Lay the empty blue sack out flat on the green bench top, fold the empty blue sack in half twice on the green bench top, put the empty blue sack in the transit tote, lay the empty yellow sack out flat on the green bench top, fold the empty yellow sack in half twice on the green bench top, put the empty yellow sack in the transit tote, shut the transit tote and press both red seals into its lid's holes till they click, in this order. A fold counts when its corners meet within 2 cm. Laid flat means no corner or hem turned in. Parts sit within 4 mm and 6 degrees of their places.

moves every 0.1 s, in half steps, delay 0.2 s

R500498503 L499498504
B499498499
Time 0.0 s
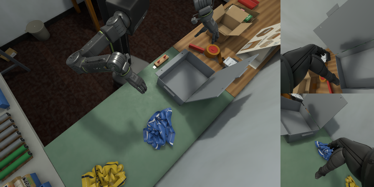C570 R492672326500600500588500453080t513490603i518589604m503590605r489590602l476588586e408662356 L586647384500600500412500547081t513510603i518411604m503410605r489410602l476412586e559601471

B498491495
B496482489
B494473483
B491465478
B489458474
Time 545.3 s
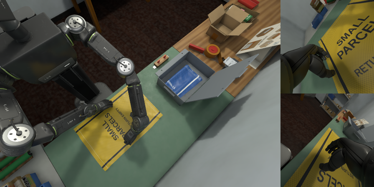C570 R436725309500600500575500566043t513512604i518567605m504568605r490568602l477570592e383630253 L480725259508599491575500566043t512488604i518433605m503433605r490432602l477430592e475654342

R494536500 L496534501
hold
R499508501
R500508500
R500508500501500499500 Li501499500
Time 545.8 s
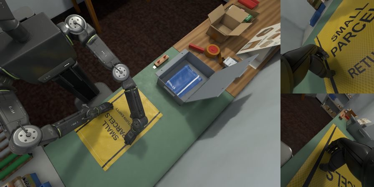C570 R435736308501600500574499567043t511512604i518567605m503567605r490568602l477570592e382640254 L479736259508599489574501567043t512489604i517433605m503433605r490432602l477430592e469661338

R499508499t502500501m500501501
Ri500500501 Lt502500500
Rm500502501
Rt502502500i500498500m500499500r500498500 Lt502498500i501501500m500502500r500502500l500501500
Rt501508500i500492500m500492500r500492500l500494500 Lt501492500i501507500m500507500r500508500l500506500
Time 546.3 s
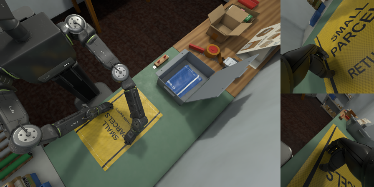C570 R435736308501600500574499567043t511511604i518568605m503567605r490568602l477570592e382640254 L479736259509599488574501567043t512489604i517433605m503433605r490432602l477430592e468661338

Rt501512500i500488500m500488500r500488500l500490500 Lt501488500i500511500m500512500r500512500l500511500
Ri500488500m500488500r500488500l500490500 L499508504i500511500m500512500r500512500l500510500
R500510500t501512500i500494500m500495500r500494500l500490500 Lt501490500i500511500m500507500r500506500l500510500
Rt501507500i500494500m500495500r500495500l500496500 L500508506500500500500t501492500i500505500m500505500r500505500l500504500
Rt502510498i500493498m500497499r500494500l500493500 Lt501498500i500504500l500504500
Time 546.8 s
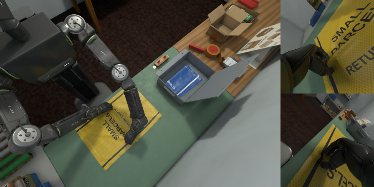C570 R435736308501600501574499567025t511518605i518556606m503556605r490556603l477560592e382640253 L479736258508599488574502567024t512480604i517441605m503445605r490444602l477441592e468661338

R500510500501500499500t503522493i499486496m500493498r500493500l500493499 Lt501497500i500504500r500503500
R500510500t505531487i499482493m500490496r500494499l500493499 L500508503501500501500t501497499i500502500r500504500l500505500
Lt502484495i500508498m500504499r500504500
R499506499501500499500t503519491r500497500l500497500 Lt503474489i500513495m500507497r500504500l500504500
R500506500t502515494i500490497m500495499r500497500l500497500 L499508504500500500500t503474488i500514495m500508497
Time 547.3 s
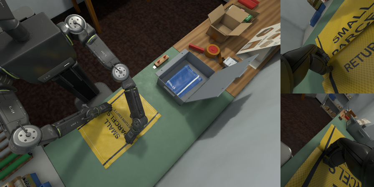C570 R435736308501600501574498567001t513534601i517547603m503549603r490548602l477550591e381641253 L479736259508599488574502567015t512475604i517446605m503448605r490449602l477447592e468661338

Rt502511496i500491498 Lt502485493i500509497r500502500l500502500
Rt501507498i500493499m500496500r500497500l500497500 Lt502488495i500507498m500504499
Rt501504499i500495499r500497500l500497500 Lt502490496i500506498r500502500l500502500
Rt500502500i500496499m501498500 Lt501494498i500505499
Rt500500501i500498500r500498500l500498500 Lt500497500i500503500m501503500r500502500
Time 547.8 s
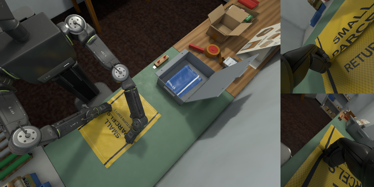C570 R435736308502600502574497567000t513534602i517545604m503547604r490544602l477546591e381641253 L479736258507599488574503567000t513463601i517452603m503451604r490452603l477451592e468661338

Rt500498501m500499500 Lt500500501i500501501m500502500
Rt500497501i500499500 Lt500502501i500500501l500501500
Rt500497501m500499500r500498499 Lt500502501r500502499l500502500
Rt500500501 Lt500499500i500501500m500502500
R497504500t500505499i500497499m500498500 L500502506t500496499i500502500
R497500500t501506499 L500500506t500495499m501502500
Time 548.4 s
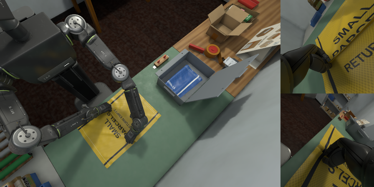C570 R435736308502600502574497567002t513531603i517544605m503546604r489542602l477543591e381641253 L479736258507599488574503567002t513467603i517452604m503453604r490455602l477453592e468661338

R497498500l500499500 L501498504t500495498i500503499
Rt501506498i500496498 L499496504t500494498i500503499m500503499r500501500l500501500
R499498501m500497499 L499496504
R499498501t500506498i500495499r500499500l500499500
hold
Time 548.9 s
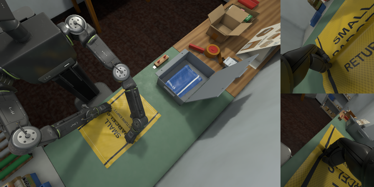C570 R435736307502600502574497567000t513532603i518544604m503545605r489541602l477542592e381641253 L479736259507599488574502567000t513466603i517452604m503453605r490456602l477455592e469661339

Rr500499500
Rt500507498r500498500l500499500
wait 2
Ri499495498m500497499
L494496503
hold
Rt501508498m501497499
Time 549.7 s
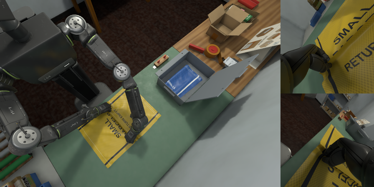C570 R435735307502600502574498567000t513532603i518544605m503544605r489540602l477541592e381640253 L479736259508599488574502567000t513466603i517452604m503454605r490457602l477455592e470661339

hold
Rl500499500
Rr500499500
Ri500494498
hold
Re496506499
Rt500508497e486520495
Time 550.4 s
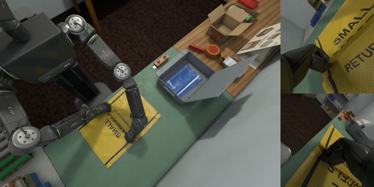C570 R435735307502600502574498567000t513532604i518544605m504544605r489539603l477540592e381640253 L479735259508599488574502567000t513466603i517452604m503454605r490457602l477455592e470660340

Re476530491
R499500501e464544488
Re452558487
Re440574490
Re432586496
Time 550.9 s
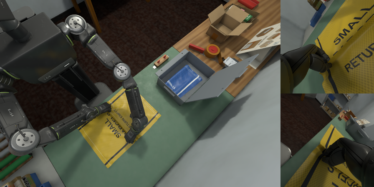C570 R435735307502600501574498567000t513532604i518544605m504544605r489539603l477540592e377644251 L479735259508599488574502567000t513466603i517452604m503454605r490457602l477455592e470660340

Re427594504
R497500500e425600514
R491476494e431572508 L491474497
R481438485 L480436489
R474402478497502500500 L471398481
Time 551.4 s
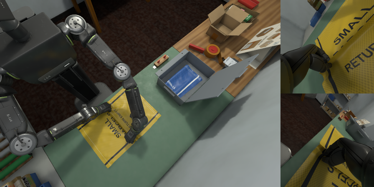C570 R435735308501600502574498567000t513532604i518544605m504544605r489539603l477540592e364661251 L479735259508599488574502567000t513466603i517452604m503454605r490457602l477455592e470660340

R468382475 L464380477501502499500e537424508
R466376475 L463374475e528420499
R464372474 L460372472e520418488
R460374470500500503500 L457374470503502500500
R456378465499502504500 L451378464
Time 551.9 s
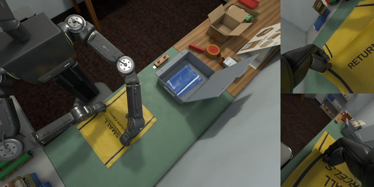C570 R430716303502600501575498566000t513532604i518543605m504544605r489539602l477540592e354659247 L473716254509599488575501567000t513466603i517452604m503454605r490457602l477455592e477650342

R446386459 L443386459
R437394450 L434394450500500500500
R427404443497500503500 L427404443
R422412436 L420412436499500501500e451456441
R418418432 L417418434
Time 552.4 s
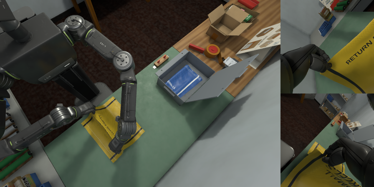C570 R420693295501600500575500566000t513532604i518543605m504544605r489539602l477540592e342645241 L463693246509599490575500566000t513466603i517452604m503454605r490457602l477455592e477635338

R417422431499500504500 L414422431497500503500
R415424429 L414422431
R414424431499500504500 L412424432496500501500
R415424429 L414422434496500501500
R415424432499500504500 L414424434
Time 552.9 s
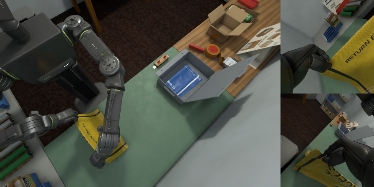C570 R404678281499600498575502566000t513532604i518543605m504544605r489539602l477540592e320634241 L447677232508599489575502566000t513466603i517452604m503454605r490457602l477455592e466628326

R433436446 L431438447
R457460467 L456460468
hold
R499492499
hold
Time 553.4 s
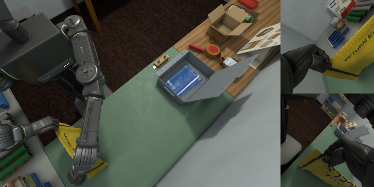C570 R389666270498600498575503566000t513532604i518543605m504544605r489539602l477540592e303629247 L432665221507599488575503566000t513466603i517452604m503454605r490457602l477455592e446624314

hold
hold
hold
L497500509
R500498506
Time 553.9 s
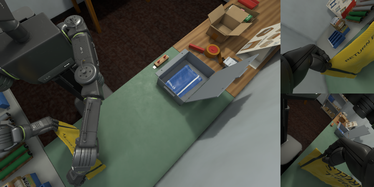C570 R390665270497600498575503566000t513532604i518544605m504544605r489539602l477540592e302629248 L433665220507599488575503566000t513466603i517452604m503454605r490457602l477455592e444624314

hold
L500498508
hold
hold
hold
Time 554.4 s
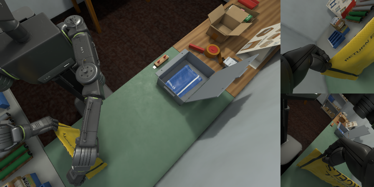C570 R390665270497600498575503566000t513532604i518544605m504544605r489539602l477540592e302629248 L432665221507599488575503566000t513466603i517452604m503454605r490457602l477455592e445624314

R500500503
hold
hold
hold
hold
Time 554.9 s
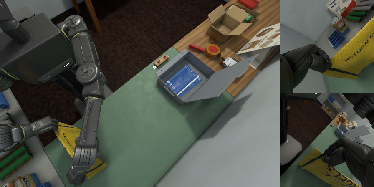C570 R390665270497600498575503566000t513532604i518544605m504544605r489539602l477540592e302629248 L432665221507599488575503566000t513466603i517452604m503454605r490457602l477455592e445624314

hold
hold
hold
hold
hold
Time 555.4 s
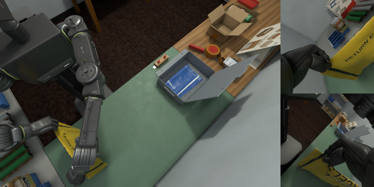C570 R390665270497600498575503566000t513532604i518544605m504544605r489539602l477540592e302629248 L432665221507599488575503566000t513466603i517452604m503454605r490457602l477455592e445624314

hold
hold
hold
hold
hold
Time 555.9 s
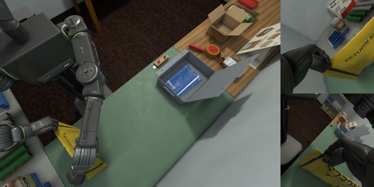C570 R390665270497600498575503566000t513532604i518544605m504544605r489539602l477540592e302629248 L432665221507599488575503566000t513466603i517452604m503454605r490457602l477455592e445624314

hold
hold
hold
hold
hold
hold
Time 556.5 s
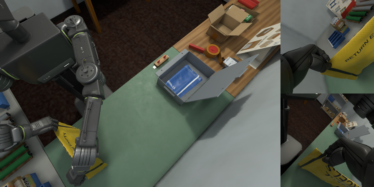C570 R390665270497600498575503566000t513532604i518544605m504544605r489539602l477540592e302629248 L432665221507599488575503566000t513466603i517452604m503454605r490457602l477455592e445624314

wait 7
R504502507 L504502510
R527522526e529500484 L527522529
R555544550 L556544554499500501500
R579556574499500501500 L582556576
R594558587497500503500 L596558590499500504500
R596558593 L598560594497500506500
R595562592496500501500 L594562593e591536585
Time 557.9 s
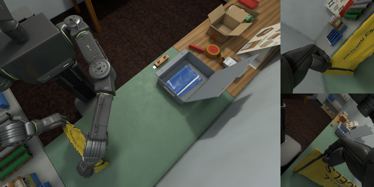C570 R398672277497600498575504566000t513532604i518544605m504544605r489539602l477540592e310630244 L441671228507599487575504566000t513466603i517452604m503454605r490457602l477455592e457626320

R591568590496500501500 L589568589496500504500e578540586
R588576588496500501500e647536500 L586576586496500504500e564544581
R585584585494500503500 L586584583494500506500
R585588582494500503500 L585588582496500507500
R582592579493500504500 L581594578494500509500
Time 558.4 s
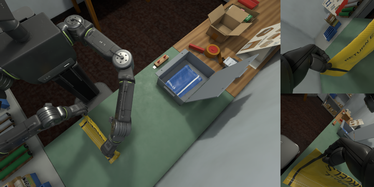C570 R416685293494600495575508566000t513532604i518544605m504544605r489539602l477540592e338636239 L459685245504599484575508566000t513466603i517452604m503454605r490457602l477455592e477633337

R579596576493500507500 L576596574494500509500
R575602572492500509500 L573602571492500509500
R571604571490500507500 L572604569492500509500e502570547
R572606569490500507500 L571606568492500509500e494570535
R571606568490500507500 L569606567492500509500e485566527
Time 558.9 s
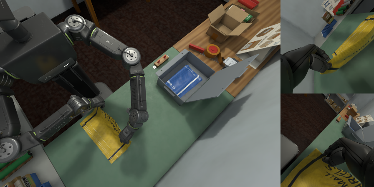C570 R433704307488599491574515566000t513532604i518544605m504544605r489539602l477540592e364646245 L475704259498598480574515565000t513466603i517452604m503454605r490457602l477455592e483646351

R566600564489500509500 L565598565490500510500e479566513
R561592561489500509500 L560590558489500512500e470560496
R556584557487500510500 L556584554489500512500
R552576550489500509500 L552576550490500510500
R536554538492500506500 L533554538493498507500
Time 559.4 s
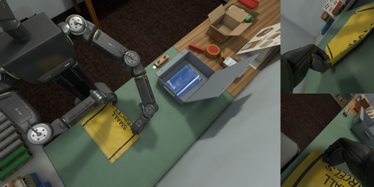C570 R446724319481597484572525564000t513532603i518544605m504544605r489539602l477540592e383657261 L489724271490596473573525564000t513466603i517452604m503454605r490457602l477455592e481659357

hold
L502510510
L496500501500500500500
hold
hold
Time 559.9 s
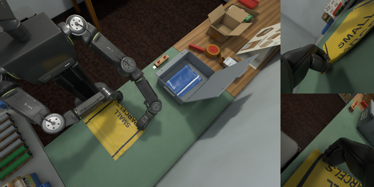C570 R452733325477595479571531563000t513532603i518544605m504544605r489539602l477540592e392662272 L495733276486594469571531563000t513466603i517452604m503454605r490457602l477455592e475665351

L496496501
hold
hold
hold
R497500497
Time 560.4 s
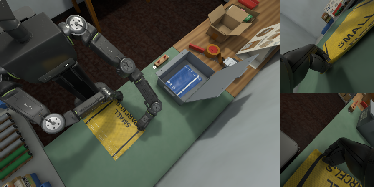C570 R452733325477595479571531563000t513532603i518544605m504544605r489539602l477540592e392662272 L495733276486594469571531563000t513466603i517452604m503454605r490457602l477455592e474665350

hold
hold
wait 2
R499498501e496512504
Rt501503499i499500499m500502499r500505501l498505501e494518506 L497494503t500500499i500499500m500498500r500496501l499496500
R500496503t500493500i500510500m500511500r499513501l498513502 Lt500510501i500492501m500490501r500490501l498489500
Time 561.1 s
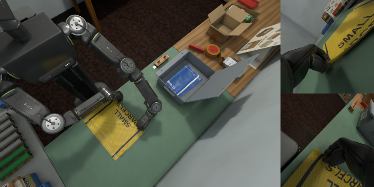C570 R452733325477595479571531563000t513532603i518544605m504544605r489539602l477540592e392662272 L495733276486594469571531563000t513466603i517452604m503454605r490457602l477455592e474665350

R501496501500502500500t500486501i500516500m500512500r499523501l500522500e493520507 L499494504t499516502i500487501m500489500r500486500l499484500
R503494506t500485501m500514500r500516499e493520510 L499492507500500497500t499516502i500488501m500488500r500485500l500488500
R506490508503500497500i500510500m500509500r501508499e492522509 L504488510503500494500m500492500l501492500
R509474511510500490500r501505499l501505499e486520500 L507470513508500489500l501495499
R509454511514500483500e476514485 L507452513515500484500
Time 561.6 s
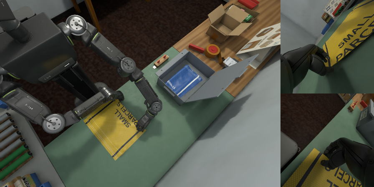C570 R453732325477595480571531563026t513520604i518558605m504558605r488558603l476561592e391665273 L496732277487594469571531563027t512480605i517440605m503442605r489441602l476440592e475665351

R493436493521500476500e454508456 L489434497521500478500
R470430471522500474500e431500431 L463428478522500474500
R441448440521500478500e408498414 L431446453518500478500
R418474418514500486500 L408472434511500483500
R406496404508500491500 L394494420504500490500e482488447
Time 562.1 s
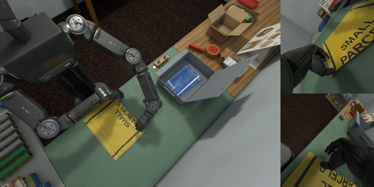C570 R453723325489599490574514565032t513517604i518561605m504561605r489562602l477564591e384668269 L495723276499598480574514566032t512483605i517439606m503438605r489438603l476436591e483658360

R401508401506500494500 L390506416503500491500e470496433
R399512400504500496500 L388510414501500493500e462498424
R399514400506500497500 L387512416501500493500e455500420
R399514400506500497500 L385510414500500492500e446502415
R399516400506500497500 L387512416500500492500e438504412
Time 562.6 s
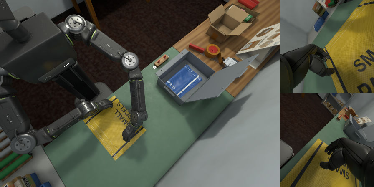C570 R435722307496600496575505566032t513517604i518561605m504561605r489562602l477564591e361667253 L475722261507599485575505566032t512483605i517439606m503438605r489438603l476436591e481654351

R399516400504500496500 L388512414500500492500e425504411
R403514404504500496500 L394510420501500493500e419506414
R431510431 L423506442e434504436
L454502470
R487502488
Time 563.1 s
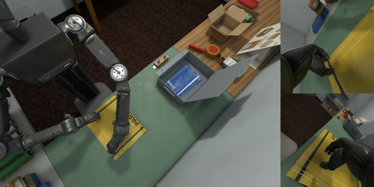C570 R415725287500600499575500566032t513517604i518561605m504561605r489562602l477564591e335661246 L453725244512598486575501566032t512483605i517439606m503438605r489438603l476436591e468654334

hold
hold
hold
hold
L499498501
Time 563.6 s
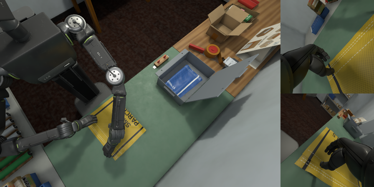C570 R412726284500600500575500566032t513517604i518561605m504561605r489562602l477564591e329659245 L450725242512598486575500566032t512483605i517439606m503438605r489438603l476436591e464654330

R501498504 L501498501
L503498500
L501498501
hold
hold
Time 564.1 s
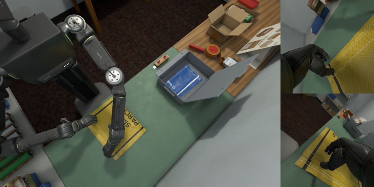C570 R412725284500600500575500566032t513517604i518561605m504561605r489562602l477564591e330659245 L450725241512598486575500566032t512483605i517439606m503438605r489438603l476436591e463654330

R479526496501496499500t500501500r500499500l500499500 L491524497499496499500t500499500i500501500m500501500r500501500l501501500
R463550489503494497500t500506500i500498500m500499500 L487548493499492499500
R462564488503494497500t500501500i499500500m499500500 L487562493
R474558492i500499500m500499500 L491556494
R490538499 L497538500500498500500
L499520504
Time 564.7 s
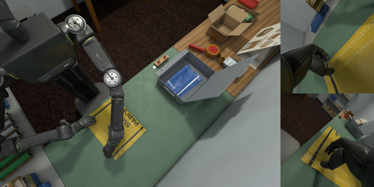C570 R408731283501600501573499568028t513520604i518560605m503561605r489562602l477563591e327660246 L449731240513598486573500568030t512482605i517440606m503439605r490439603l477437591e459658328

hold
Ri500501500m500501500 L500504506
Lt501500500i501500500
L500504503500500500500
Rt500501501
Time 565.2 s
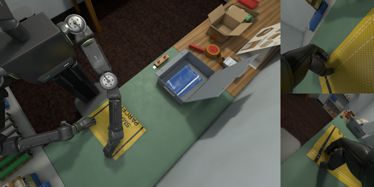C570 R407736282501600501573498568030t512517604i518560605m504560605r489561602l477563591e326662247 L448735239513598486573501569030t512482604i517439605m503439605r490439603l477437591e454661327

hold
Ri500501501 Li501499500
R499504501t500505500i500496501m500496501r500494500l500494500 Lt501495500i500504500m500505500r500506500l500506500
R497504500t500506499 L497504503
R496504499t500507500i500493500m500495500r500494500 L496502501m500505500r500506500
R496504496t500505500i500493500m500494500r500495500l500495500 Lt500495500i500504500m500505500r500505500l500505500
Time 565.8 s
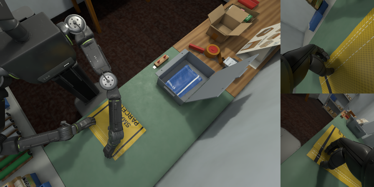C570 R407736282501600501573498568029t512518605i518560606m504560605r489560602l477562592e326662247 L448735239513598485572501569029t512482604i518440605m503440605r489440603l477438591e454662327

R496504496t500504500i500494499 L496504499t500495500i500504500m500504500
R494504494500500500500t501506498i500493498m500497499r500494500l500493500 L496504499i500504500
Rt502517494i499488496m500495498r500493500l500493500 L494504497t501495499i500502500r500503499l500503500
R493504496t503522491i499486495m500494497 Lt502483495i500508498m501505498r500504500l500505500
R494502497500500500500t502517494i499490497 L497504500t504474490i500512496m501507497r500504500
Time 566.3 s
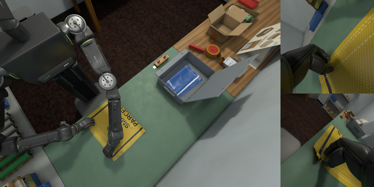C570 R407736282502600501573498568014t512526604i518553605m504553605r489552602l477553592e326661247 L447735239513598485573501569018t512477605i517445605m503448605r490448603l477446591e452662326

Rt501507498i500495499m500499500 L496502501r500503500
R497496500t499488504i501507502m500504502r500506500l500506500 L497496503t502488495i500507498m500504499r500502500l500502500
R499488501t500487504i501507502 L497486503t501497499i500503499r500502500
R499472501i501508502m500503502 L499470504t500503502i500501500m500500501l500502500
R500470503t500495502i501506501 L499468504t500505502i500501500m500499501r500502500l500502500
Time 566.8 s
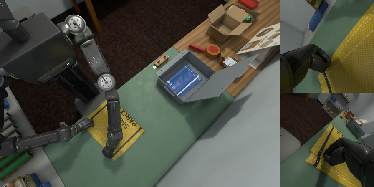C570 R406736281502600502573497568000t513538601i517547604m504549603r489547602l477549592e324661247 L447736238513598486573501569000t513459599i517453603m504454603r489452602l477451591e451662325

Ri500501500 L500476506499500501500t499513505i500496502m500494502r500498500l500499500
Ri500498499 Lr500494500l500494500
hold
hold
R496498501t500496500i500503500m500504500r500504500l500504500 L493498507t500504500i500497500m500496500r500496500l500495500
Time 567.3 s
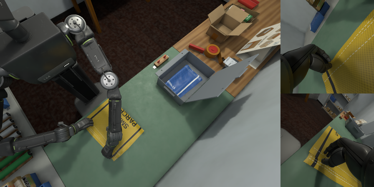C570 R406732281502600502573497568013t513527605i518554606m504552605r489552602l477554592e323659247 L447732238513598485573501569007t513470604i518450605m504450605r489452602l477451591e456660327

R493498502501498499500t500491500i500509500m500510500r500508500l500509500 L486496514503498500500t500508500i500493500m500493500r500493500l500492500
R493498502503498497500t500491500m500509500r500508500 L481496520r500493500
R492498500503498497500 L479496522504498501500
R492498500503498497500l500502500 L479498522
R492498500503498497500 L478498520503500503500
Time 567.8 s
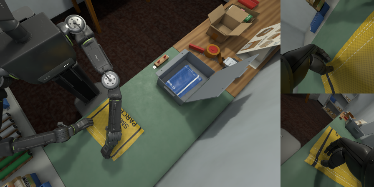C570 R405732281502600502572497569026t513520605i518559605m504559605r489559603l477561592e323659247 L445732239513598486572500569023t512478605i518443606m504443605r489443602l477441591e457659328

R492502500503498497500 L481502520503498503500
R493508502 L482508519
R494518503 L486518514
R497526503 L493526510501500501500
R497524503 L497524506
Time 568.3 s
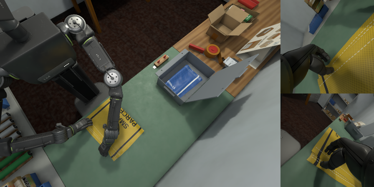C570 R403732280504600505571494570031t513518605i518561605m504561605r489561603l477563592e321659247 L441732242512599488571500570026t512480605i518442606m504442605r489441602l477439591e461658330

hold
hold
hold
R501504501501500499500
Lt501499499
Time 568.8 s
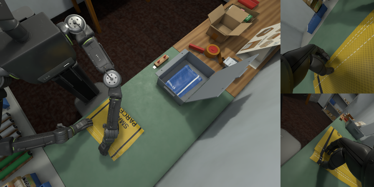C570 R403735280505600504571494570030t512518605i518561605m504561605r489561603l477563592e321661248 L440735243511599489571500570026t512480605i517442605m504442605r489441602l477439591e459660330

Li501499500
Rt500499500
Lt501499500i501498500
Rt500498500
hold
Rt500504500i500495500m500495500r500494500l500495500 Lt501496500i500503500m500505500r500506500l500505500
R497504500501500499500t500509500i499490500 L499504501499500501500t500496500
R496504499503500497500i500495500m500494499r500494500l500495500 L496504499497500503500r500506500l500505500
